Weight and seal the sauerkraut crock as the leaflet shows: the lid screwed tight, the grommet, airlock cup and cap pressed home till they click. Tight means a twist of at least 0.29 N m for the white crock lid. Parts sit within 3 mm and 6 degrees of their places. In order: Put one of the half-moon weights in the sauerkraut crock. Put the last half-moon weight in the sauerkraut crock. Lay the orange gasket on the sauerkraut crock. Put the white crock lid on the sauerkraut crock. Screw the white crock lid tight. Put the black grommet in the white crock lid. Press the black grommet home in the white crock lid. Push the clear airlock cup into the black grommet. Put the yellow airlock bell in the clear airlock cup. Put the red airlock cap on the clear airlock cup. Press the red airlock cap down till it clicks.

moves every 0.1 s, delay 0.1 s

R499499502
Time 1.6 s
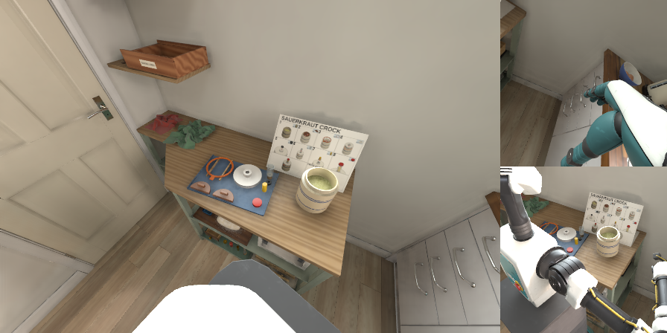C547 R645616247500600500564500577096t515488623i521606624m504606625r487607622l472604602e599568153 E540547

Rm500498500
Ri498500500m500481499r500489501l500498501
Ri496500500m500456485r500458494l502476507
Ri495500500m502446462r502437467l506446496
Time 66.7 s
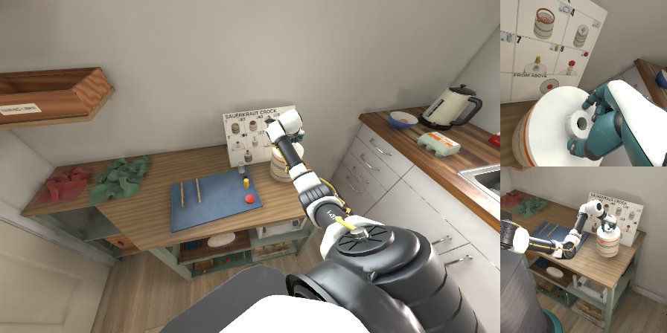C546 R544634409503600499538500593036t515512624i515581625m506543574r490539565l478539559e546608311 E468546

R498498499500445501500r500501501
R499497499500448501500t500501500i500499500
R500497498500451501500t500511499i500489499m500500499r500500499l501500499
R500497498500456502500t500501500i500499500m499500500r500500501l501500500
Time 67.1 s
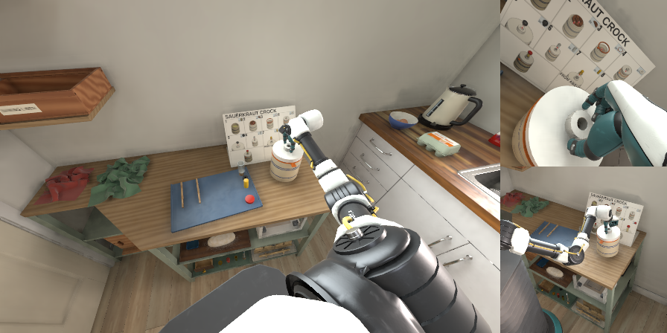C546 R543634409503600500465501594035t515513624i515580625m506544574r490540566l478539559e564603309 E468546

R499496499501465502500t501514498i501487498m500500498r500500499l500500499
R499497500500476501500t500518497i501484497m500500497r500500497l500500497
R500498499500488501500t501528493i502475493
R499498499500496501500t499524495i502481495m500500497r500500497
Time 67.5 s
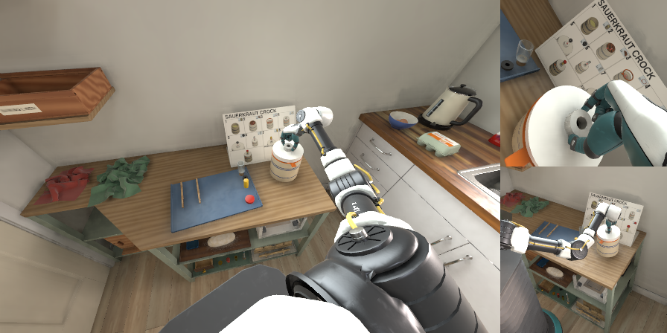C546 R543634409502600501428500570024t517518624i515571624m506544571r490540563l479539557e565596313 E468546

Rt499515497i502491498m500500497r500500497l501501498
Rt498510498i502495499m500500497l501501498
Rt498507499i501498500m500500497r500500497l501501498
R499498500t497504499i500499500m500500497l500500498
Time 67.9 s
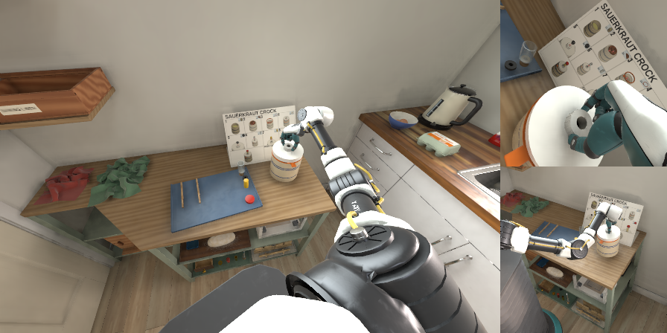C546 R543634409501600502427500569025t517518624i516572625m506544568r490540560l479540554e565596314 E468546

Rt497503500i500499500m500500497r500501498l500500498
Ri500499500m500501498l500501499
R499498499500507500500t498514498i501491498m500501500r500502500
R500498499500517500500t500526494i502480495
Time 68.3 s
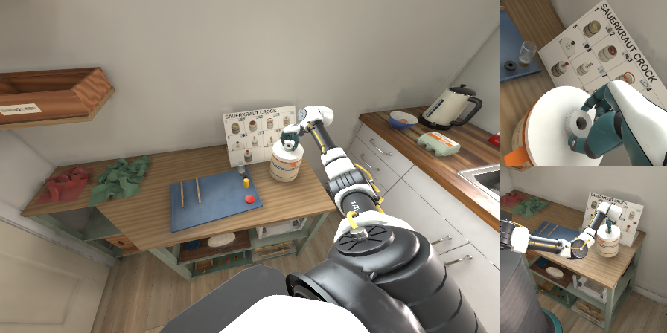C546 R543634409501600502428500569026t516517624i516572625m506544564r490541558l479541552e565596314 E468546

R500498500500528500500t502533490i503474491r499501499
R500498500500538500500i503474491m500500499l500500499
R500498501500545500500t504536489i504470489m500500498r500501498
R500498501500549500500t504535489
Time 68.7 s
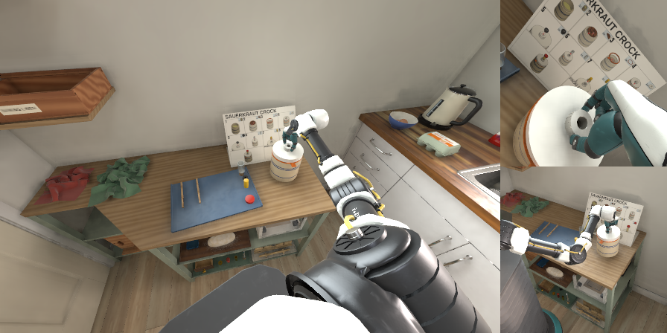C546 R543634409502600500461500592024t514519624i515571624m506545565r490542557l478541552e567600310 E468546

R500498501500549500500r500501499
R500498500501546499500
R500498500501538499500
R500498500500529499500
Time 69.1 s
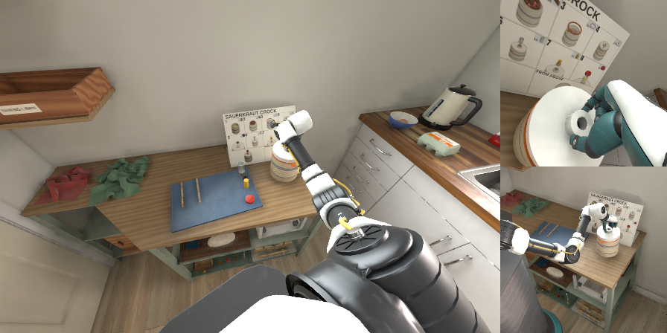C546 R544634409502600499523500597024t514519624i514570624m506545563r490543556l478541551e556607309 E468546

R500498500500520500500
R500498500500517500500
R500498499501516500500
R500498499501515499500
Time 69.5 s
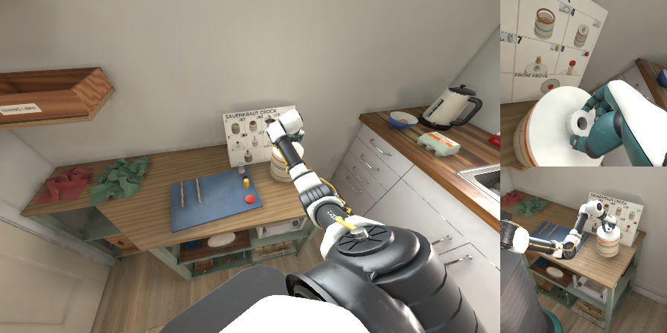C546 R544634409501600499549501587024t514519624i514570624m506545563r490543556l478541551e546608311 E468546

R500498499500515499500
R500498499500515500500
R500498499500515500500
R500498499500515500500
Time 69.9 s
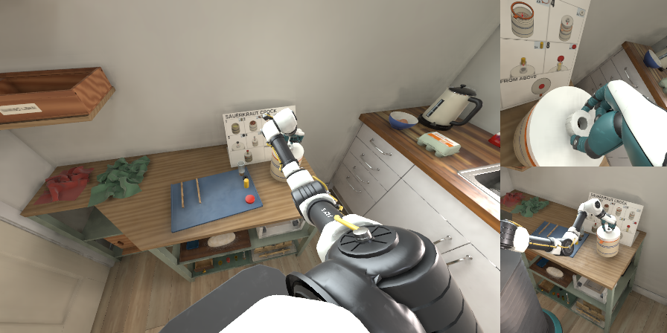C546 R544634409501600499566500575024t513519624i514570624m506545563r490543556l478541551e541607313 E468546

R500498499500515499500t507536489l500501499
R500498499500515499500
R500498498500515500500
R501498498500515500500t511536489
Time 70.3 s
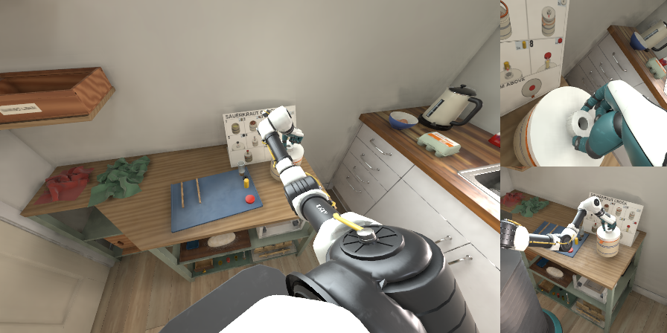C546 R544634409501600498579500561023t509520624i515570624m506545563r490543556l478542551e535605316 E468546

R501498498500514500500
R500498498500510500500t514536488
R500498497500507500500
R500498497500506500500t517536488i503471490
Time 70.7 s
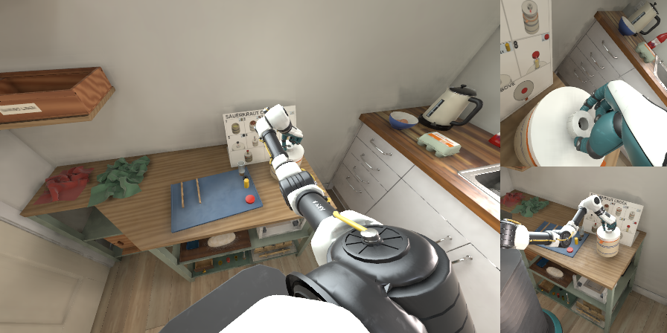C546 R544634409501600498588500548023t507520624i517570625m506545563r490543556l478542551e531602318 E468546

R500498498500507500500
R500498498500499500500t519536488
hold
hold
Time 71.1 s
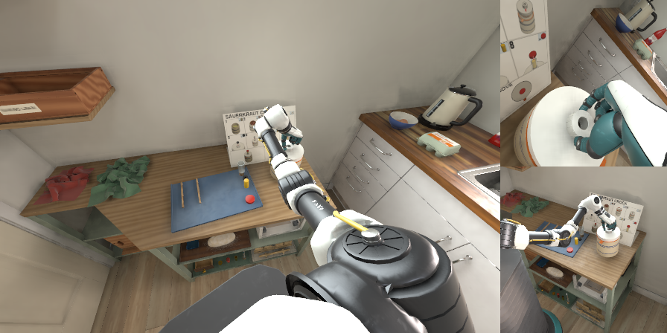C546 R544634409501600498588500548023t508520624i518570625m506545563r490543556l478542551e530601319 E468546

Rt518536487
Rt519536487
Rt514525494i500479494
Rt503506499i499495499
Rt500498500i500501500
Rt500497500i500504500
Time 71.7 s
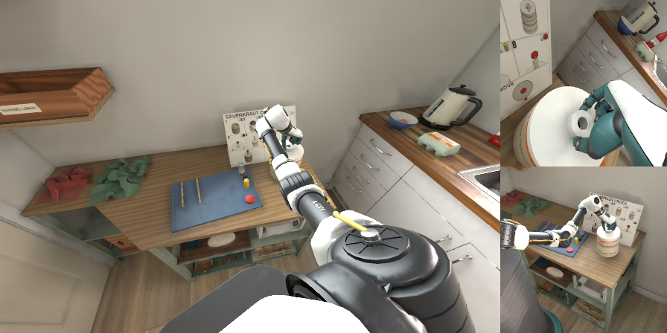C546 R544634409501600498588500548025t508518624i518571625m506545563r490543556l478542551e531602319 E468546

Rt502493500i500507500m500500501r500499501l500499501
Rt506491500i499512500m500499505r500498503l500498503
Rt506494500i498507500m500500506r500497504l501498505
Rt504499500m500500506r500499506l500499503
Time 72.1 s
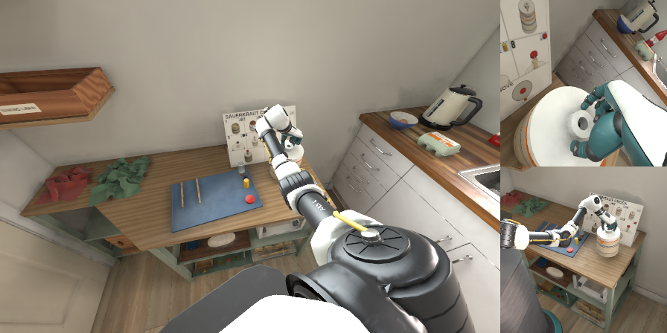C546 R544634409501600498588500547038t511510624i518581625m506544567r490541558l478541553e531602319 E468546

R499494498i498500500m500500506r500499505l501498503
R499484498t501502500r500500504l501498503
R495474498t501503500i499499500m500500503r500500503l501500504
R482468495501501500500t501512500i500489500m500499500r500500501l500501502
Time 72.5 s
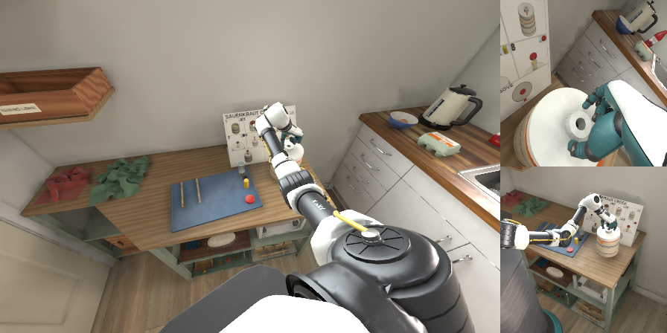C546 R544631409501600498588500547037t514511624i515582625m506544573r490540564l479538557e531601319 E468546

R464471491501502500500t501505500i500495500m500500501r500500501l500501502
R449483486t501512499i501488499m500500499r500500499l500500499
R441498483500502500500t500498500i500502500m500500501r500500501l500500501
R441514481t500497501
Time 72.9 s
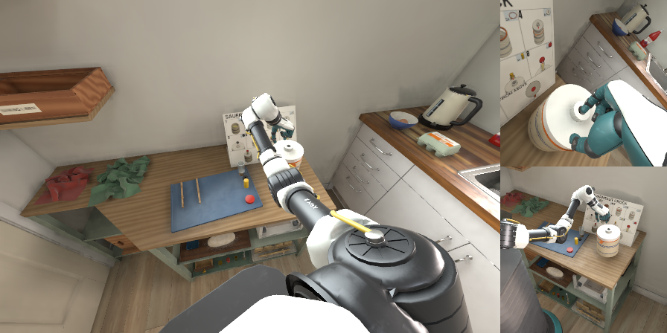C546 R528622405501600499589500545021t515522623i516571625m506544574r490540565l479539559e522600319 E468546

R445525481500500500500
R451535481
R456542482500498500500
R461547483500498500500
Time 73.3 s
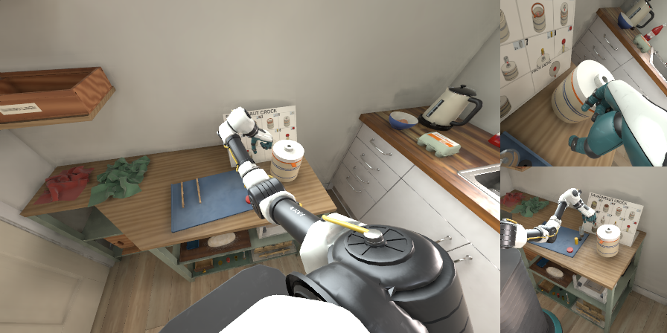C546 R507634399501600499589499545029t515517625i515577625m506543575r490540566l478539560e509604313 E468546

R464549485500497501500
R469548489500497501500
R475542493501497500500
R482533497501497501500
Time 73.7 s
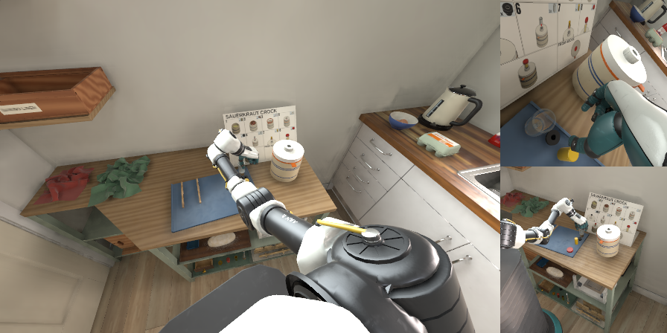C546 R494654394501600499588500548029t515517625i515577625m506543575r490540566l478539560e501607307 E468546

R489520499
R495508500501499501500
hold
hold
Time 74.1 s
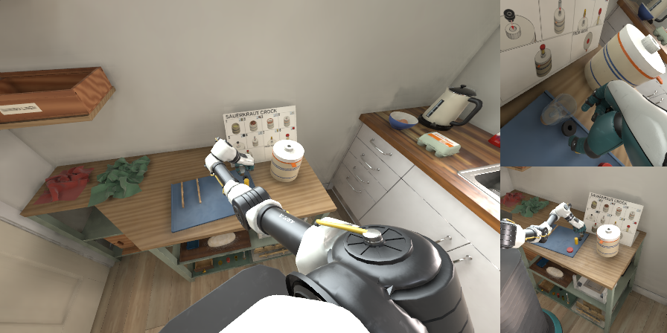C546 R489662394500600500586500550029t515517625i515577625m506543575r490540566l478539560e498605306 E468546

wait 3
R501498499
R501498500
hold
hold
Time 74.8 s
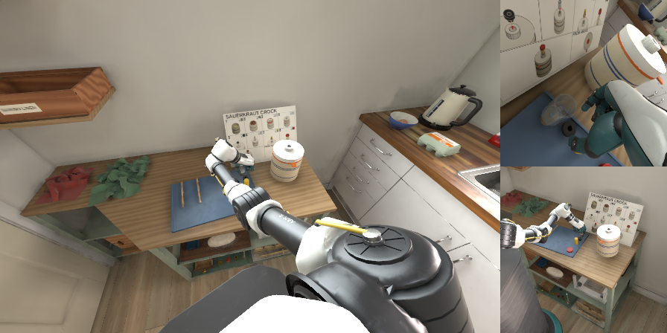C546 R490662394500600500586500550029t515517625i515577625m506543575r490540566l478539560e498606306 E468546

hold
R500506497500499500500
R501515495
R502521494500499499500
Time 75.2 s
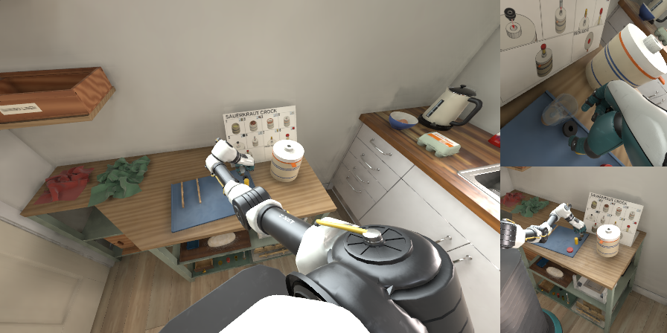C546 R490664394500600500586500551029t515517625i515577625m506543575r490540566l478539560e498605306 E468546

R501519496
R500517498500499500500
R499514499
R500508498
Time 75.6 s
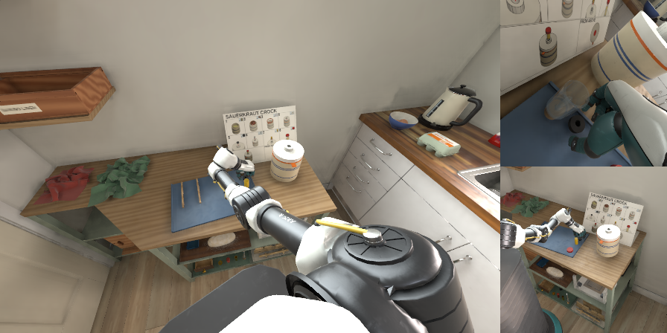C546 R490673393500600500585500552029t515517625i515577625m506543575r490540566l478539560e498605307 E468546

hold
hold
Rt500507500i500495500
Rt500513500i500489500
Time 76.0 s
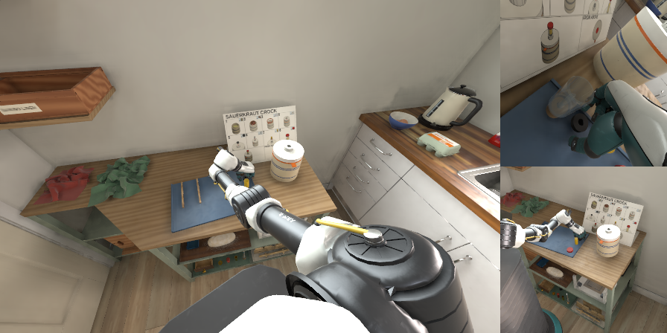C546 R490674393500600500585500552028t515517625i515577625m506543575r490540566l478539560e498604307 E468546

Rt500512500i500489500
Rt500502499i500498500
R500498499t500507498i501493498m500500498r500500498l501500498
Rt501514496i502486496m500500497r500500497
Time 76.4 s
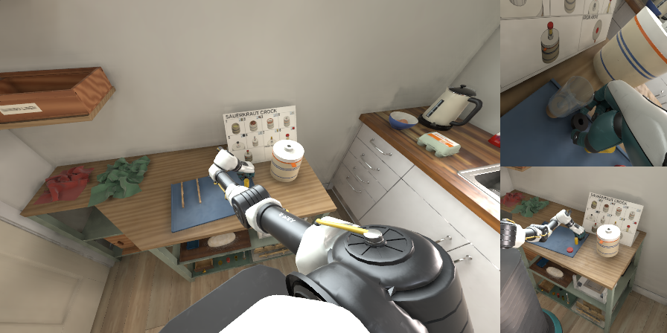C546 R490674393500600500585500552015t515526624i515569625m506543575r490540566l478539560e498604307 E468546

Rt501518495i502483495m500500497r500500497l501500497
Rm500500497r500500497
Rt502518495i502484495m500500497r500500497l501500497
Rm500500497r500500497
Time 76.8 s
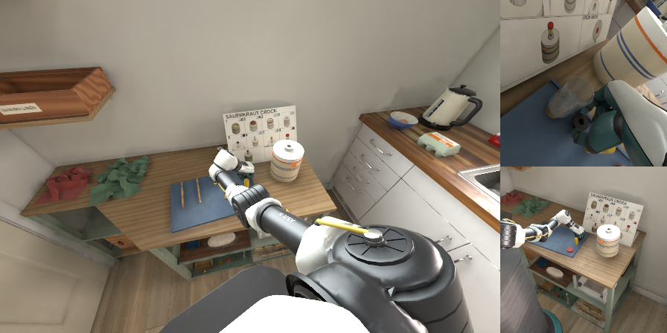C546 R490674393500600500585500552012t515528624i515567625m506544570r490540562l479539557e498604307 E468546

Rt502517495m500500497r500500497l500500498
Rm500500497r500500497l500500498
R500491499
R500480499t501517495m500500497r500501498l500501498
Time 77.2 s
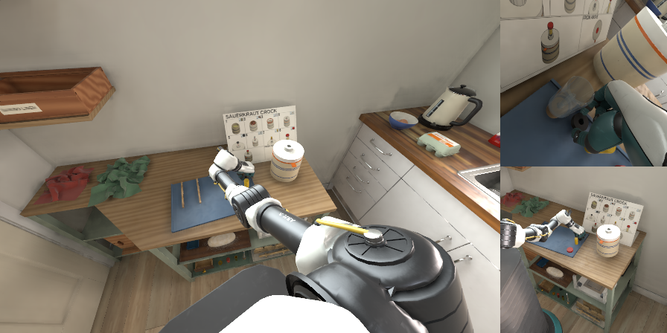C546 R490674393500600500585500552012t515529624i515567625m507544567r490540559l479539554e498604307 E468546

R503467498500502500500
R508458496500506499500
R517448497500509499500m500501498r499501499l500501499
R526442497499511499500
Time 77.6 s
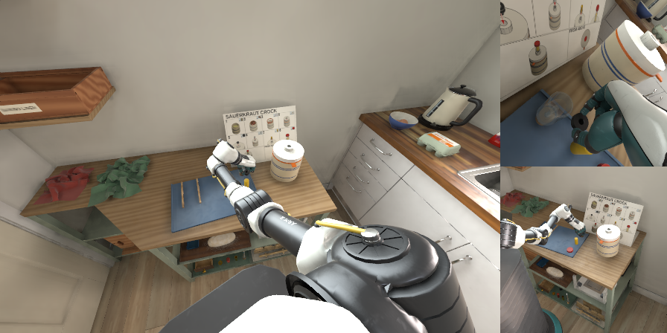C546 R492661392501600500588500548012t515529624i515567625m507544564r490541557l479540552e499607305 E468546

R534441501499511500500
R538444506500510501500r500502499l500501499
R544446511501508500500
R547450515500506500500
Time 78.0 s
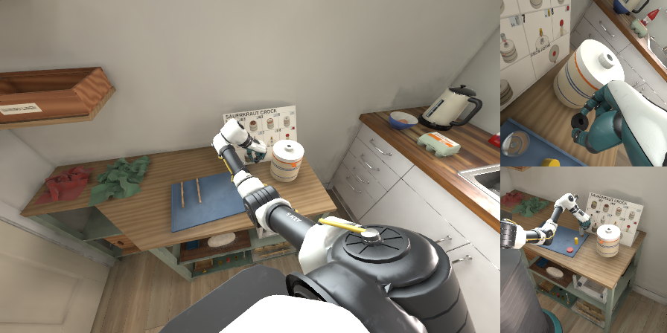C546 R506639394500600500594500535012t515529624i515567625m507545563r490542556l478542551e506607309 E468546

R549455518500505500500
R552460521500504500500
R554472521500503499500
R554486520
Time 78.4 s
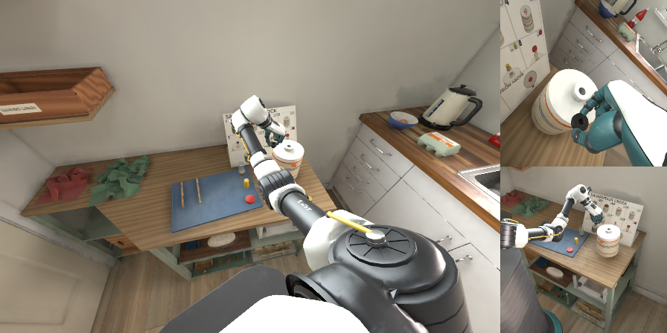C546 R526622402500600500596501529012t515529624i515567625m507545563r490543556l478542551e516600318 E468546

R545499515
R533505510
R518506504
R507503501
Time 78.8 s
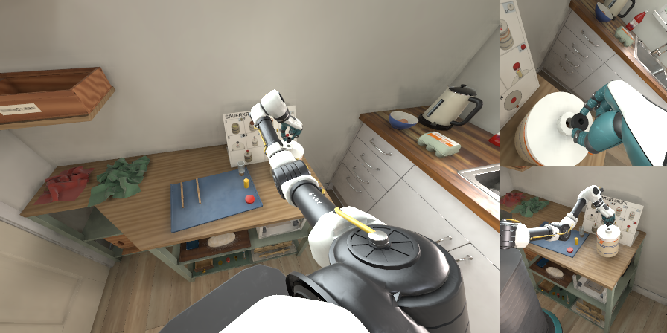C546 R543622408500600500596500528012t515529624i515567625m507545563r490543556l478542551e526595323 E468546

R501500499
hold
hold
R499505498501500500500
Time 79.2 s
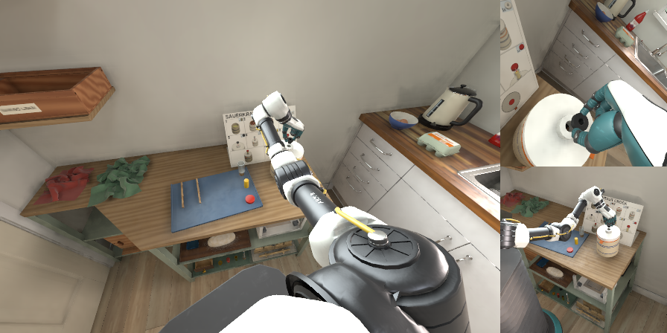C546 R544623408500600500596500528012t515529624i515567625m507545563r490543556l478542551e527595323 E468546

R499512498
R499515498
R499511498
R499505498
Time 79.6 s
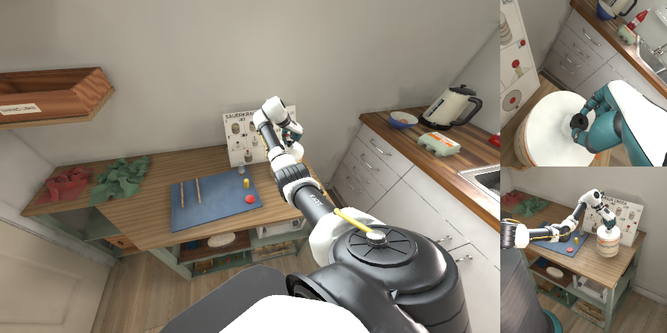C546 R544628408500600501596500528012t515529624i515567625m507545563r490543556l478542551e527597322 E468546

hold
hold
hold
Rt500509498i501491498
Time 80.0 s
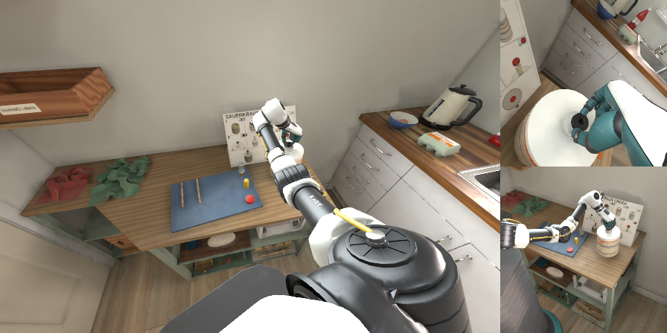C546 R544629408500600501596500528012t515529624i515567625m507545563r490543556l478542551e527597322 E468546

Rt499500500i500499500
Rt500498500i500502500
Rt500496500i500504500
Rt500496500i500504500
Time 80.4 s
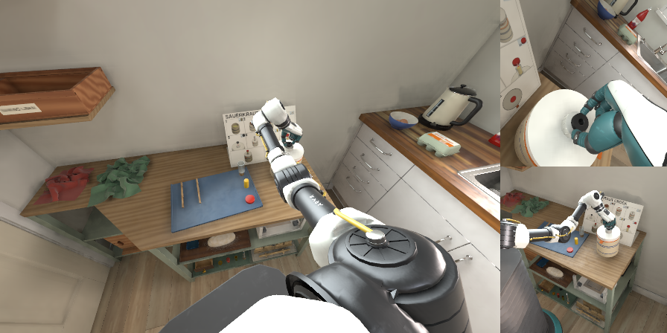C546 R544629408500600501596500528016t515526624i515569625m507545563r490543556l478542551e527597322 E468546

Rt500496500m500500501
Rt500497500i500501500m500499505r500499502l500499501
Rt500498500m500499506r500498506l501498505
R503496499t500498500i500501500m500500506r500499504l500498504
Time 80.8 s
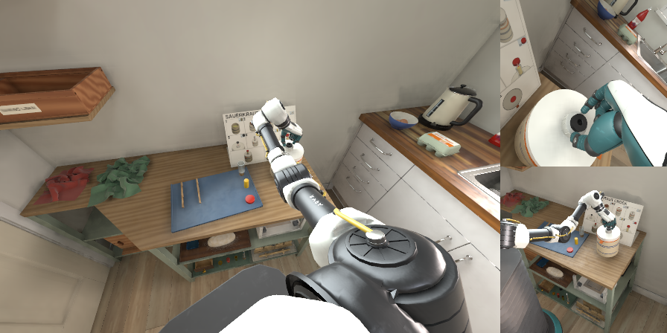C546 R544629408500600501596500528021t515522624i515572625m507544566r490542557l478541551e527597322 E468546

R507490500m500500506r500497504l501498505
R514488501m500500505r500498504l501499504
R519492502l501500504
R518499501l500500502
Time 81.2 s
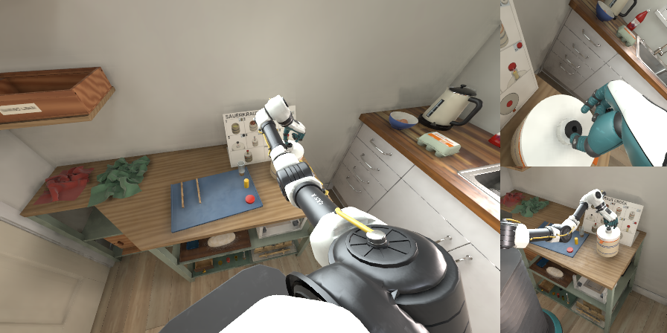C546 R547627409500600501596500528023t515521624i515573625m507543573r490539563l479539558e529596322 E468546

R511502500m500500501r500501501l500500501
R504503499r500501501
R499504498r500501501
R499503498500500500500r500500501
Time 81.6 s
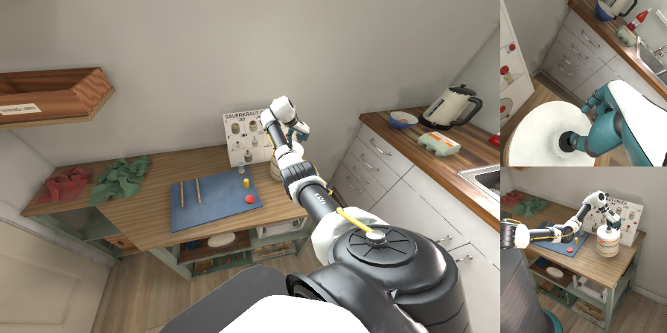C546 R551628410500600501596500528023t514521624i515573625m507543574r490540565l479539559e531596323 E468546

Rt501500500
hold
hold
R495491498500498500500t501488500i500509500
R488480498500495499500t501487500
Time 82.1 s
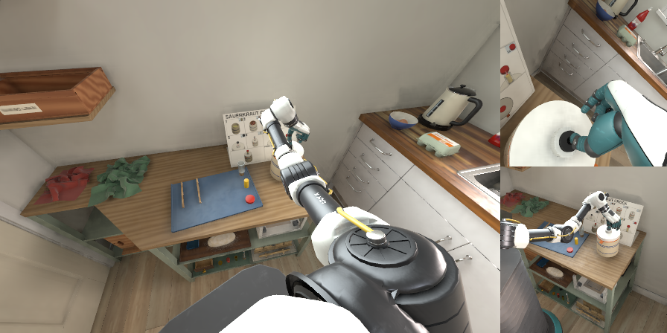C546 R552628410500600501596500528023t515521624i515573625m507543574r490540566l479539559e532596323 E468546

R468473498500488499500t500490500
R449476497500482499500t500498500
R437489495500480500500t500502500
R433504494500480500500
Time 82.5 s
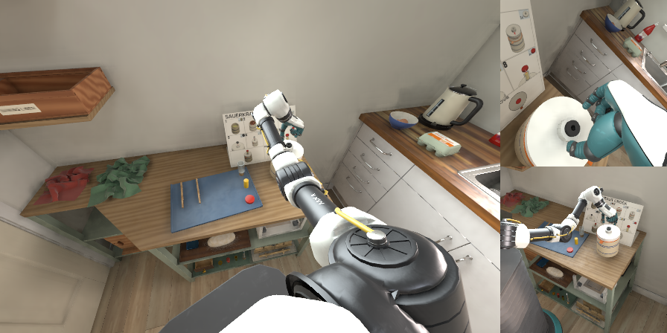C546 R540621410500600500591500542039t515509624i515582625m507543574r490540566l479539559e526597322 E468546

R433518493500480500500
R435525493500480500500
R438530492500480501500
R441533490500481501500
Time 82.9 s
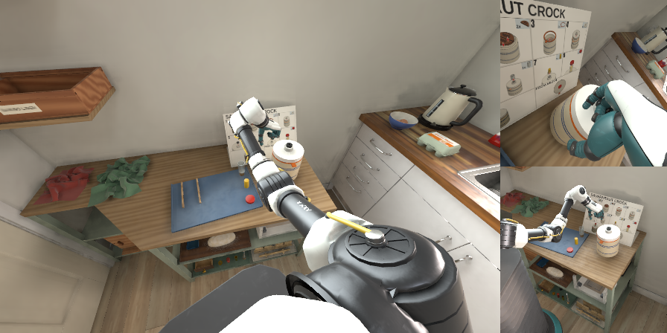C546 R514626408501600500575499566037t515511624i515582625m507543574r490540566l479539559e514602316 E468546

R445534489500482501500
R450532489501483500500
R462526491501486500500
R475518494501490500500
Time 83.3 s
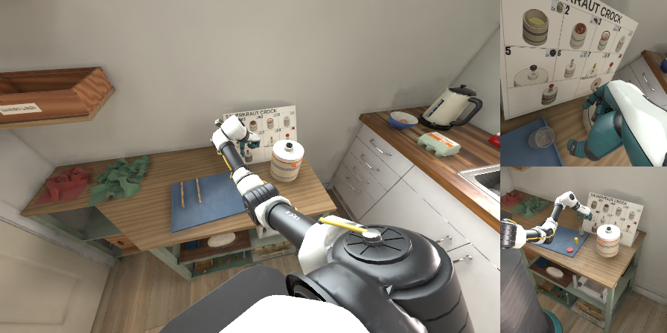C546 R491640404500600500556500583037t515511624i515582625m507543574r490540566l479539559e504606309 E468546

R488508497500494501500
hold
hold
R501498498
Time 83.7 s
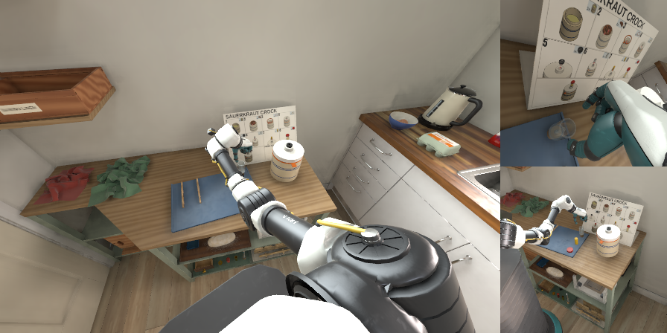C546 R485646403500600500548500588037t515511624i515582625m507543574r490540566l479539559e502607306 E468546

hold
hold
R499507499
R499516498
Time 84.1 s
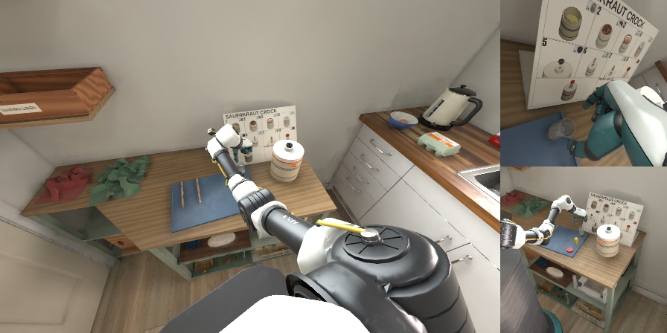C546 R485646403500600500548500588037t515511624i515582625m507543574r490540566l479539559e502608306 E468546

R499523498
R499522498501501499500
R499520499
R499518498
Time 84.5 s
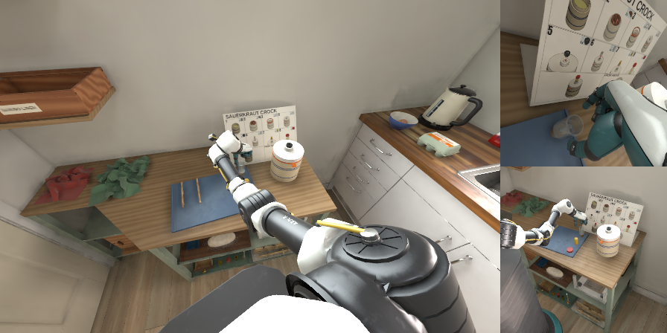C546 R485654403500600500548500588037t515511624i515582625m507543574r490540566l479539559e502608306 E468546

R500516499
R500514498
R500507499
hold
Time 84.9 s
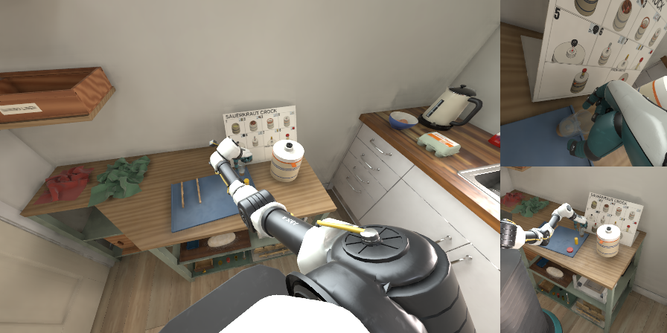C546 R485662403501600500549499587037t515511624i515582625m507543574r490540566l479539559e502608306 E468546

hold
Rt500506500i500494500
Rt500512500i500488500
Ri500488500
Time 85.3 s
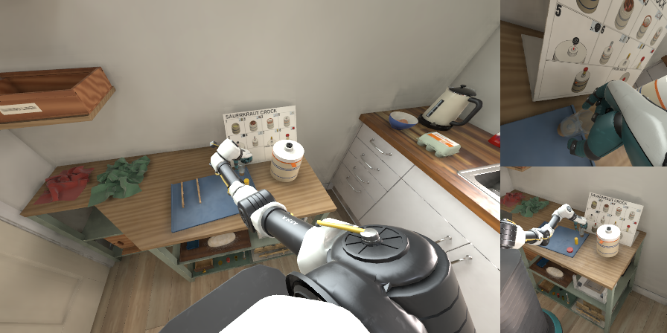C546 R485662403501600501549499587032t515515624i515578625m507543574r490540566l479539559e502608306 E468546

Rt499510500i500490500
Rt499504500i500499500
Rt501506499i502491498m500500499r500500499l500500499
Rt502517495i503480494m500500497r500500497l500500497
